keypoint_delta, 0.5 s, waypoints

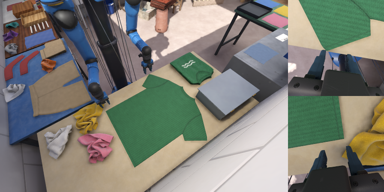R -362 901 482, 1 100 -2, -84 0 -54, 49. L -17 901 817, 1 100 -3, -84 -1 -54, 49. Base. Camera 1792, -5 85 52, 100 6 0

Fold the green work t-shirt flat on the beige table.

R512561483493500504501501508 L518562492502500509493499503 B500500500
